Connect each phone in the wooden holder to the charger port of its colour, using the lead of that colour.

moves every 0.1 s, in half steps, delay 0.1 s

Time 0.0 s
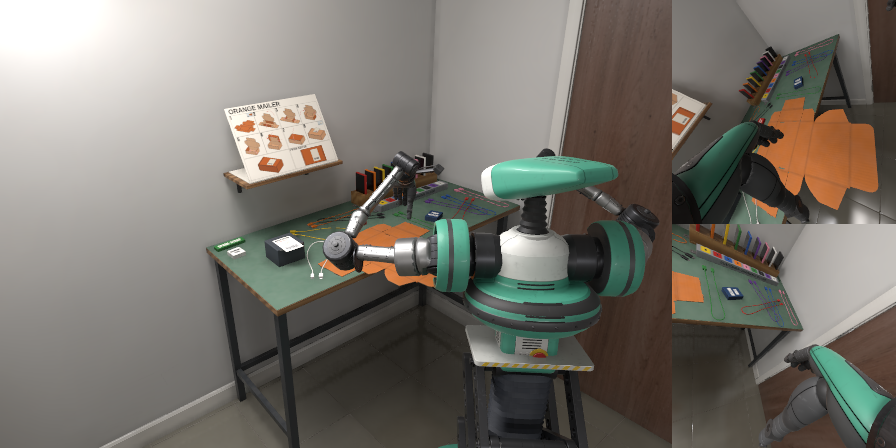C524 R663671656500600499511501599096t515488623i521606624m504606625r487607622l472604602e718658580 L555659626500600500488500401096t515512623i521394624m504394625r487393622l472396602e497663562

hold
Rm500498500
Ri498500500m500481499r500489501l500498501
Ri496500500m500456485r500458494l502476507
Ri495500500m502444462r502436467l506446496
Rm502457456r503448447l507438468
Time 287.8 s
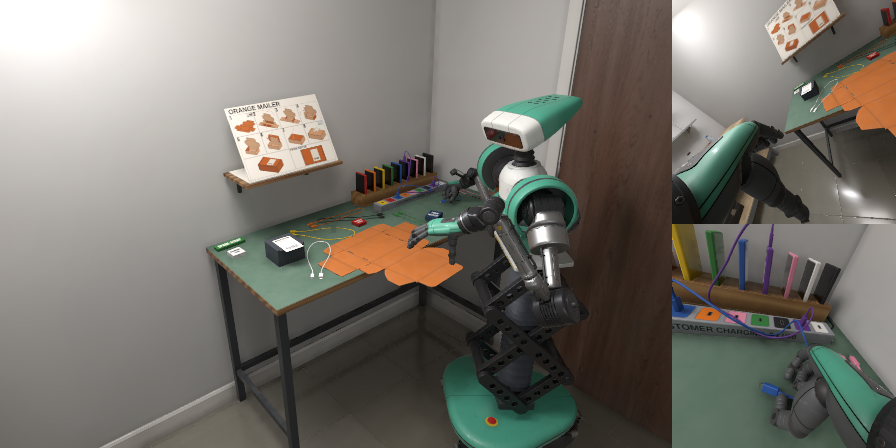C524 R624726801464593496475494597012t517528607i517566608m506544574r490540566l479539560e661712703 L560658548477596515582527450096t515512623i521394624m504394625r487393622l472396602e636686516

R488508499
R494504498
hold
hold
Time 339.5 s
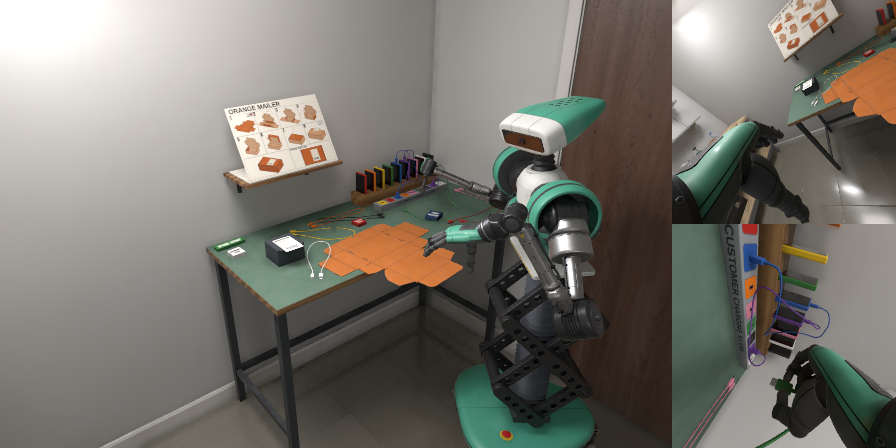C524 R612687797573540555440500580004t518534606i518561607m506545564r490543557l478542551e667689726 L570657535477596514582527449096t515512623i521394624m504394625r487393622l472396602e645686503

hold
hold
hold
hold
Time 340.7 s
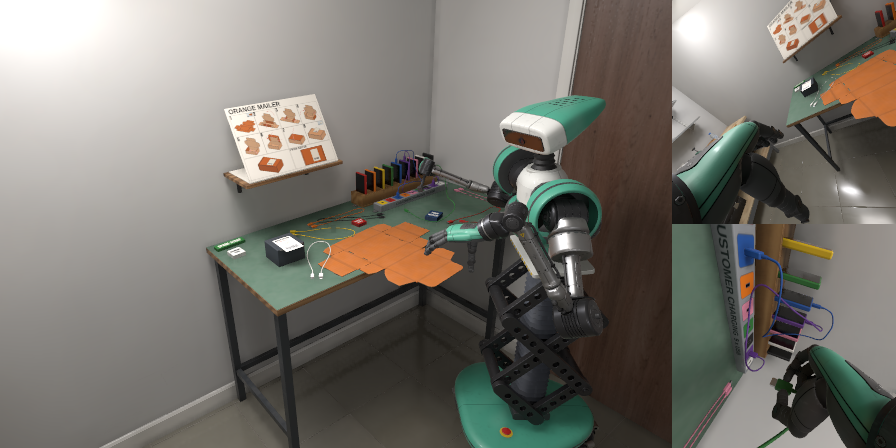C524 R608690805574540555440500580004t518534606i518561607m506545564r490543557l478542551e661687728 L570657536477596515582527449096t515512623i521394624m504394625r487393622l472396602e645686504

R455556584t500506497i501494497m500500499
R460556573t500507497i501493497
R469552552t501508496i502492496
R476546535t501509496
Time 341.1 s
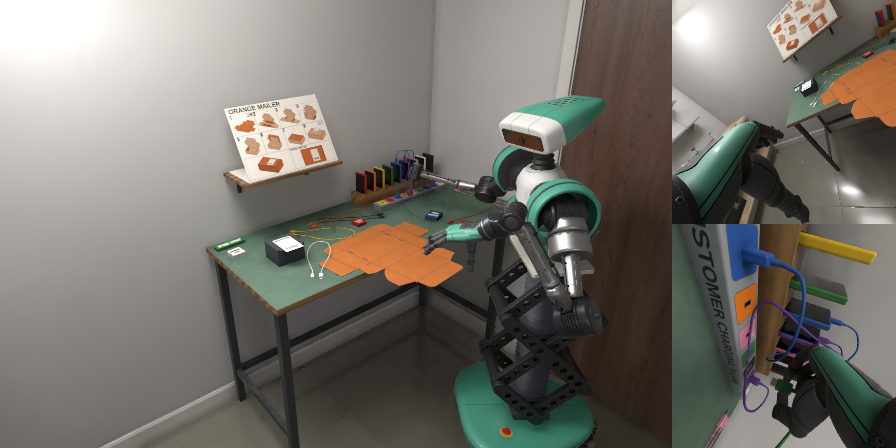C524 R600702821574540554441500581004t518534606i518561608m506545563r490543556l478542551e648683730 L570657536477596515582527449096t515512623i521394624m504394625r487393622l472396602e645686504

R484536521i502491496
R492524511
R496510505499498502500t500508496i500492496
Rt500505498i500495498r500501499
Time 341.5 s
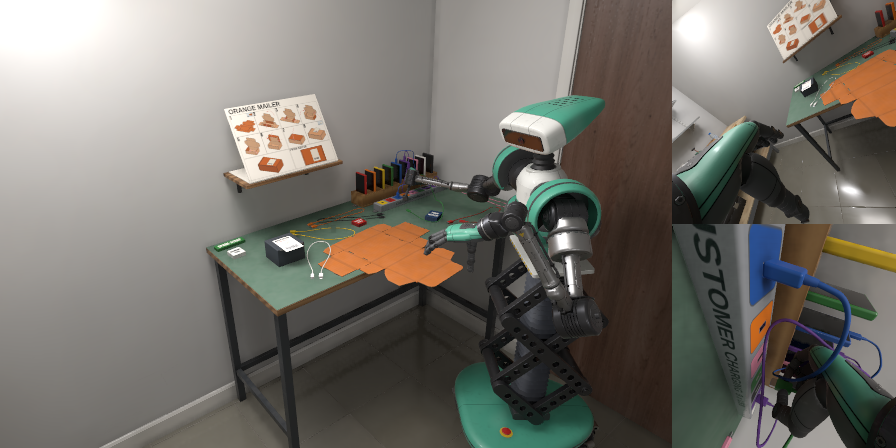C524 R597709825574540555440500580004t518534606i519561608m506545563r490543556l478542551e644683729 L570657536477596515582527449096t515512623i521394624m504394625r487393622l472396602e645686504

R500500500t500504498i500496498r500501500
hold
Rm500500501
hold
hold
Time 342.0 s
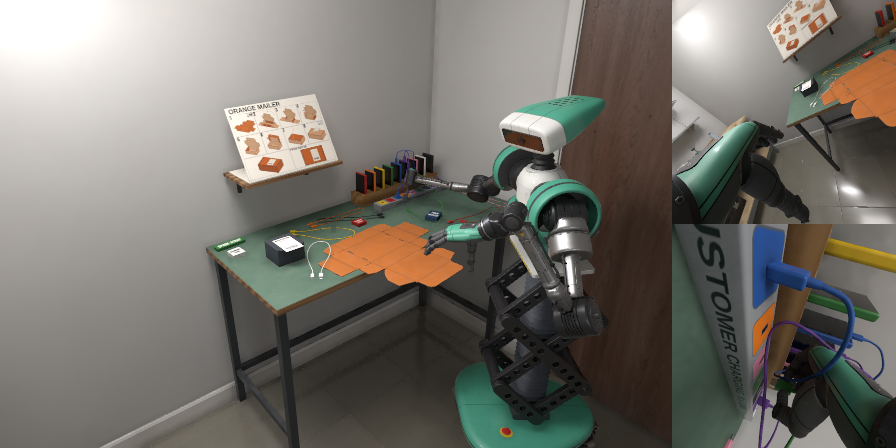C524 R597709825573541555440500580004t518534606i518561608m506545563r490543556l478542551e644683729 L570657536477596515582527449096t515512623i521394624m504394625r487393622l472396602e645686504

R500508500502496497500t500506498i501495498
R503518500505494494500i501494497m500500499
R503520500
R500516500t500506497
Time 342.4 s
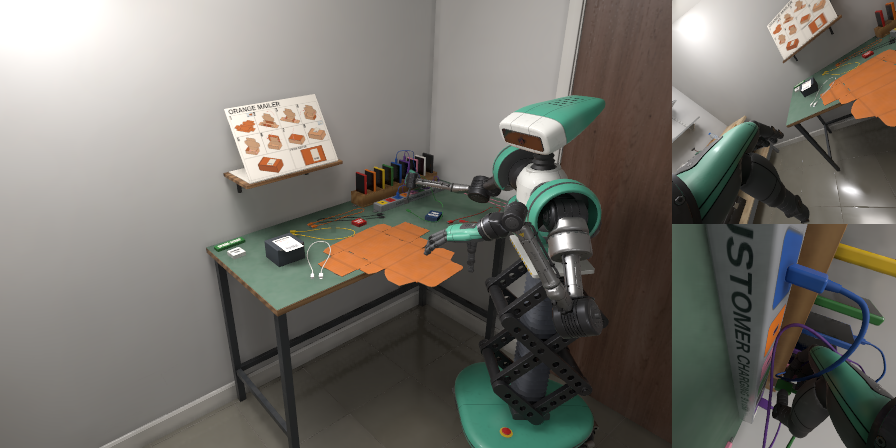C524 R597712825573538558438500578004t518534606i518561608m506545563r490543556l478542551e645684729 L570657536477596515582527449096t515512623i521394624m504394625r487393622l472396602e645686504

R500510500
R500508500
R500506500
R500508500
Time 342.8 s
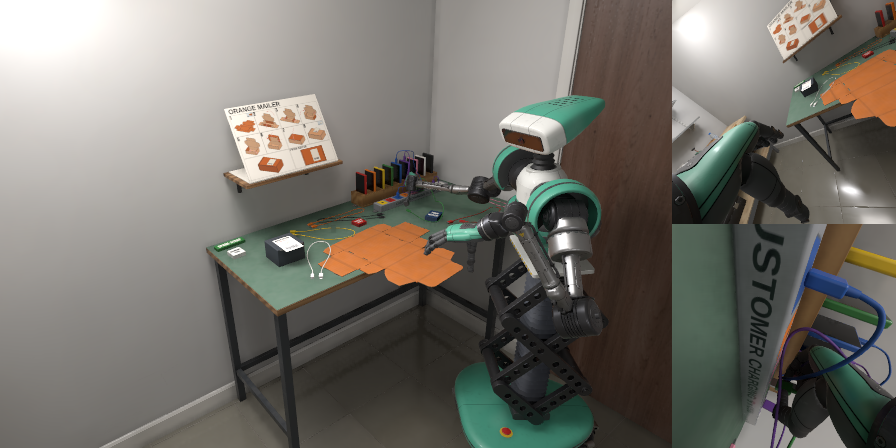C524 R597713825573537558438500578004t517534606i518561608m506545563r490543556l478542551e645684728 L570657536477596515582527449096t515512623i521394624m504394625r487393622l472396602e645686504

R502506501t501507497
R503504502500500500500t501508496i501492496
R502504501t502510496i502491495
R498504499t502511495i502490495
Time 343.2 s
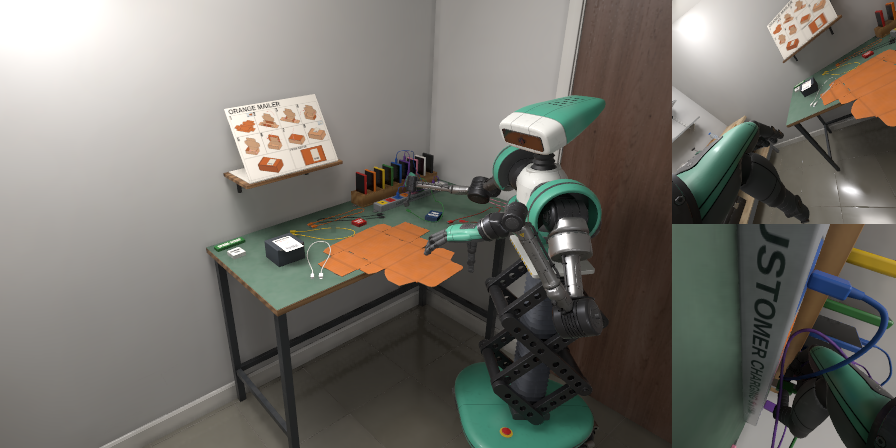C524 R597714825572538558438500578004t517534606i518561608m506545563r490543556l478542551e645684728 L570657536477596515582527449096t515512623i521394624m504394625r487393622l472396602e645686504

R500504500t502512494i502488494
R503504502t502513493i502487493
R503502502
R500502500
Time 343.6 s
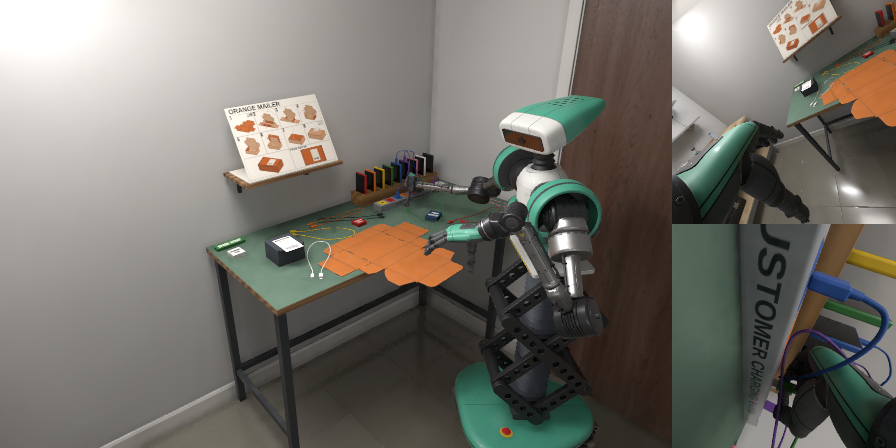C524 R597714825572538558438500578004t517534606i518561608m506545563r490543556l478542551e644684728 L570657536477596515582527449096t515512623i521394624m504394625r487393622l472396602e645686504

R500502500
R502502501
hold
hold
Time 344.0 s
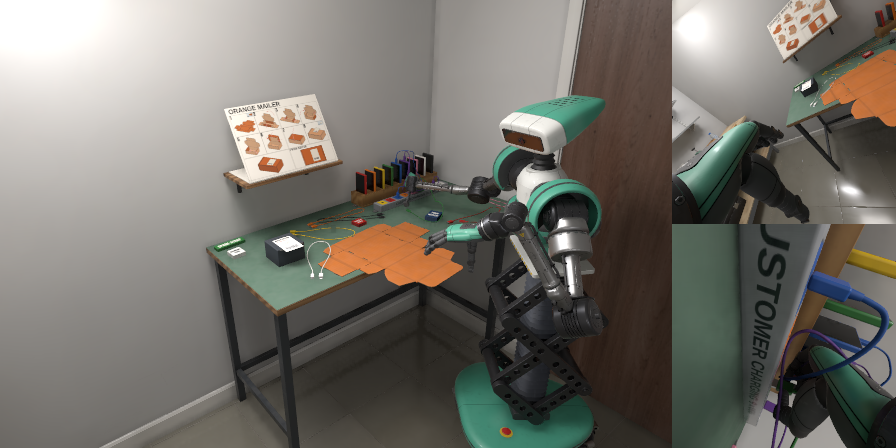C524 R597714825572538558438500578004t517534606i518561608m506545563r490543556l478542551e644684728 L570657536477596515582527449096t515512623i521394624m504394625r487393622l472396602e645686504

hold
R503496500494498508500
R503490500491498516500
R503492500493498512500t502512495i503489494r500500499
R501500498t501508497i501493496
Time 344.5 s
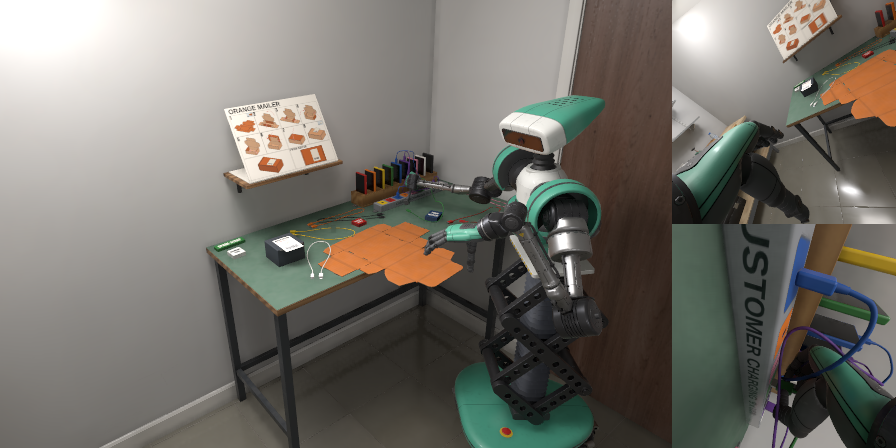C524 R597713825569545557437499578004t517534606i518561608m506545563r490543556l478542551e647684729 L570657536477596515582527449096t515512623i521394624m504394625r487393622l472396602e645686504

R500506500t501506497i501494497
R500508500
R500508500
R500510500t501507497i501492496
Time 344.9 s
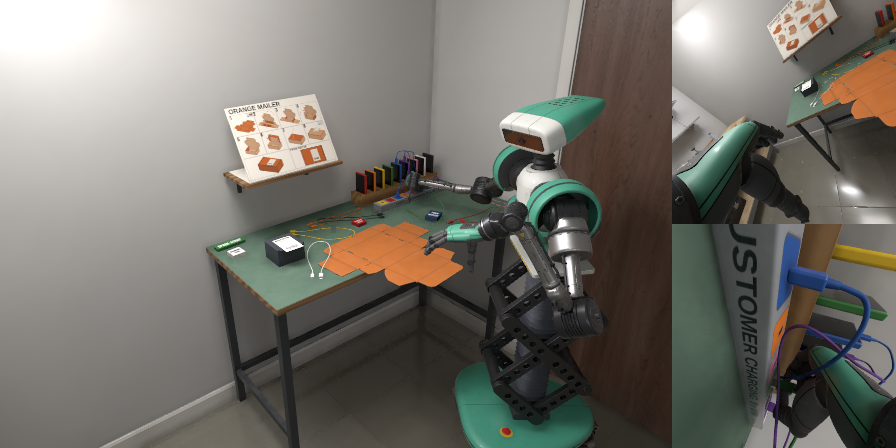C524 R597714824569546557437498577004t517534606i518561608m506545563r490543556l478542551e647685729 L570657536477596515582527449096t515512623i521394624m504394625r487393622l472396602e645686504

R502508501t502509496i502491495
Rt502510496i502490495
R500506500t502511495i502489494
R498506499t502513494i503488493
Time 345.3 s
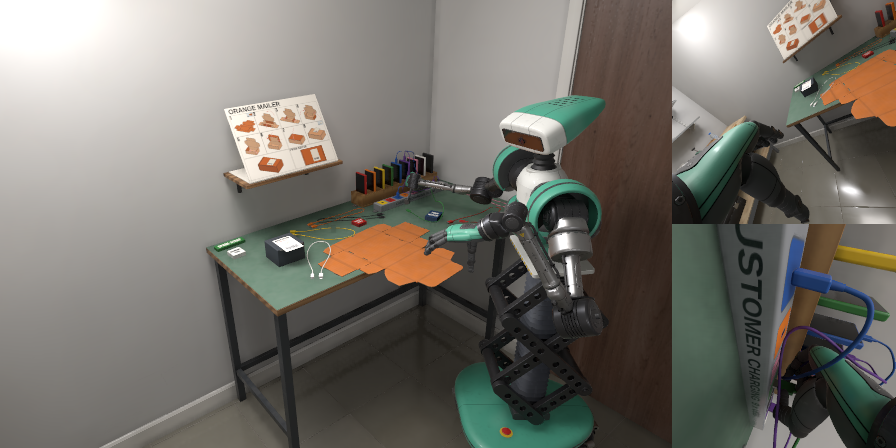C524 R597715824568546557437498577004t517534606i518561608m506545563r490543556l478542551e647685729 L570657536477596515582527449096t515512623i521394624m504394625r487393622l472396602e645686504

R500504500i503487493
R503504502t502513493
hold
R501506498
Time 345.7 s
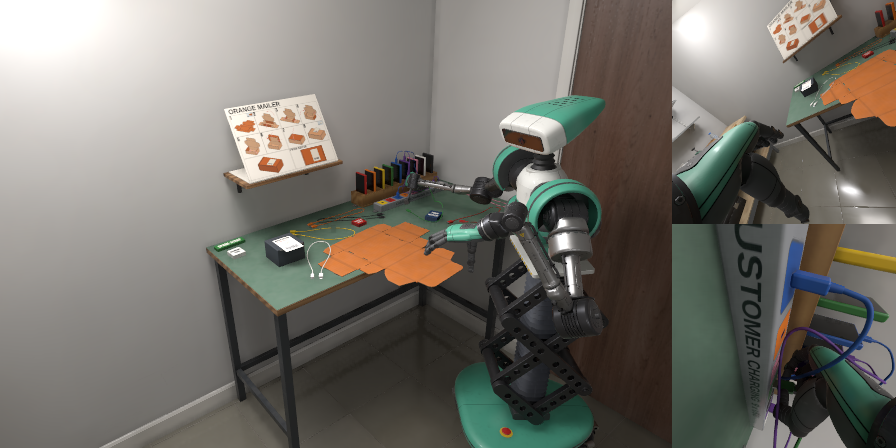C524 R597715825568546557437498577003t517535606i521561608m506545563r490543556l478542551e647685729 L570657536477596515582527449096t515512623i521394624m504394625r487393622l472396602e645686504

R501504498
hold
hold
hold
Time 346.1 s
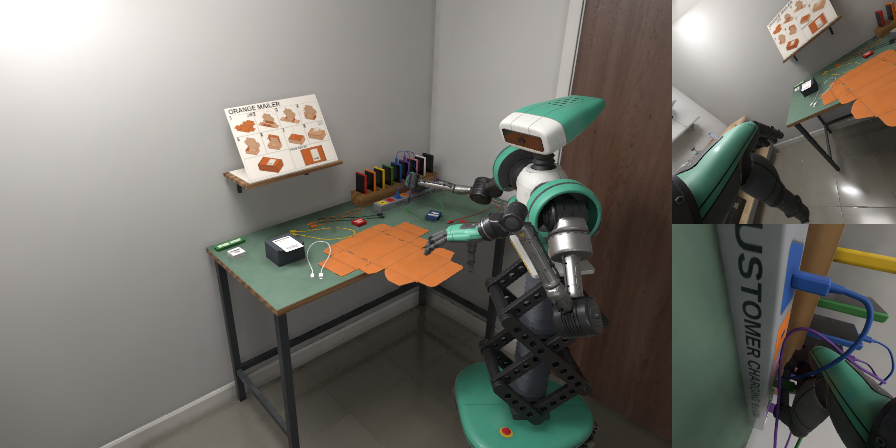C524 R597715824568546557437498577003t517535605i521561608m506545563r490543556l478542551e647685728 L570657536477596515582527449096t515512623i521394624m504394625r487393622l472396602e645686504

hold
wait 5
R504506501502500501500
R504508501503500502500t503518490i501482488
R506510502505500504500t503520489i501480487
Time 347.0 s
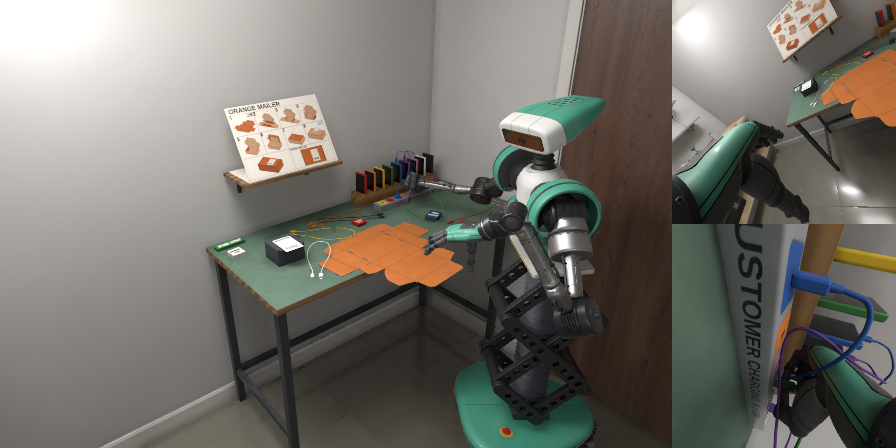C524 R597715824568546557437497577003t517535605i521561608m506545563r490543556l478542551e648685728 L570657536477596515582527449096t515512623i521394624m504394625r487393622l472396602e645686504

R506512502505502504500t504520488
R506512502t504520488i503479486
R503514500
hold
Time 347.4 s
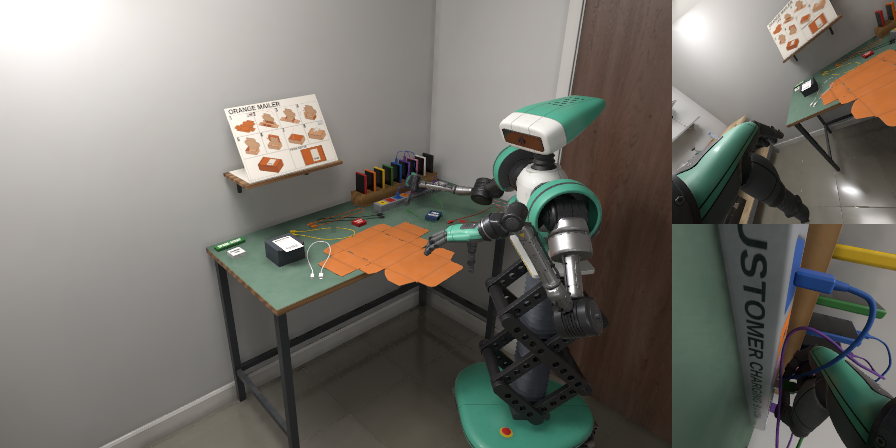C524 R597715825567546558437493578003t515535606i519562608m506545563r490543556l478542551e648686728 L570657535477596515582527449096t515512623i521394624m504394625r487393622l472396602e645686504

hold
hold
hold
Rt505518489i504480487
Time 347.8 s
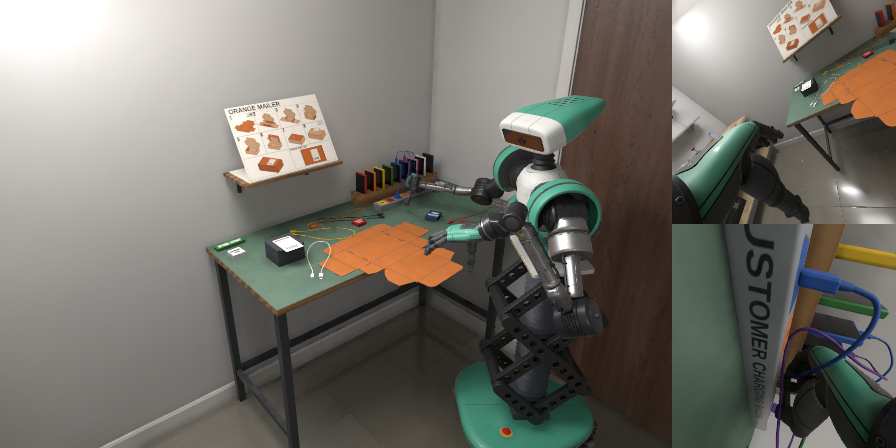C524 R597716825567546558437493578003t515535605i518562609m506545563r490543556l478542551e648686728 L570657536477596515582527449096t515512623i521394624m504394625r487393622l472396602e645686504

Rt504514493i503484491
R503506500t504510496i502488494
Rt503507497i501491495
Rt503505498i501493496
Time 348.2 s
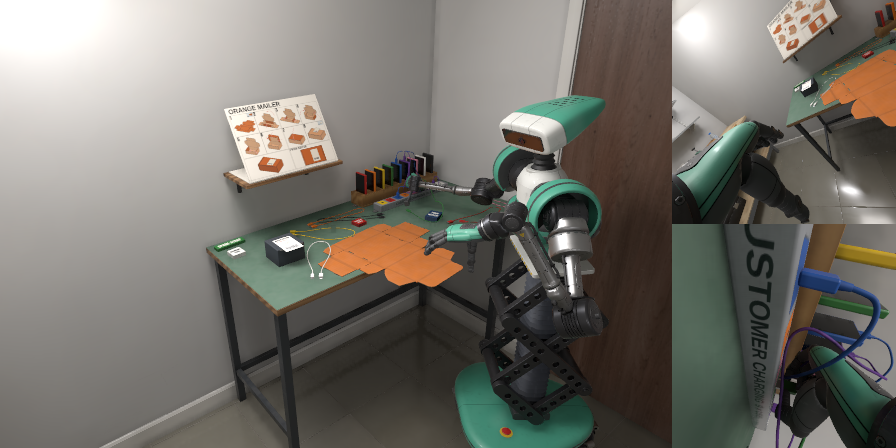C524 R597716825567546558437493578003t515535606i518561609m506545563r490543556l478542551e648686728 L570657536477596515582527449096t515512623i521394624m504394625r487393622l472396602e645686504

R502506501t502504499i501494497
Rt502503499i501495498
Rm500499501r500500501l500500501
Rt502502499i501496498m500499502r500499502l500500502
R503504500i501497498m500499503r500499503l501499502
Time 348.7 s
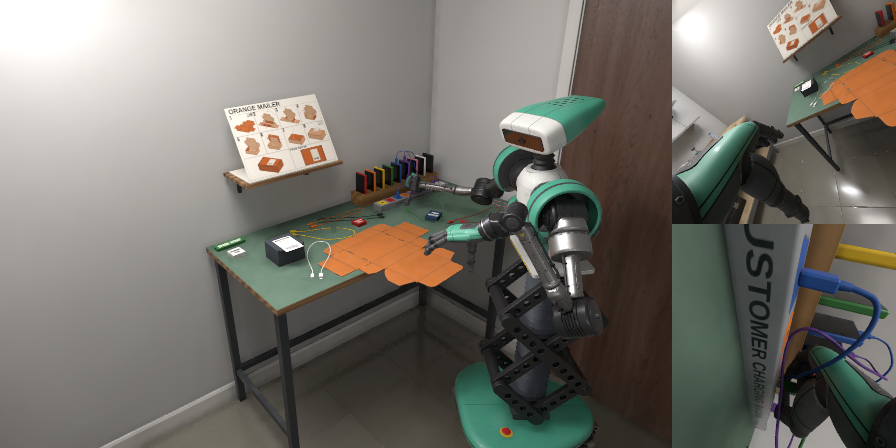C524 R597716825567546558437493578003t516535606i518561608m506545563r490543556l478542551e648686728 L570657536477596515582527449096t515512623i521394624m504394625r487393622l472396602e645686504

R503502500t502502500m500499504r500499503l501499503
R502498501
R502496501i500497499m500500503r500499502
Rl500499501
